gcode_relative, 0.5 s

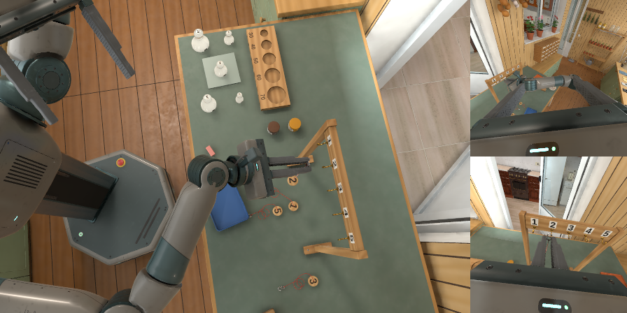R 690 344 1236, 71 51 -48, 59 -81 0, 12. L 317 220 1578, 78 -44 -45, -32 -89 31, 128. Camera 613 120 2104, -9 19 -98, 90 43 0

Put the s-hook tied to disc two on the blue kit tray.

T1 G91 G1 X-59.7 Y-79.0 Z-23.0 A-6.5 B8.4 C3.0 S0.2
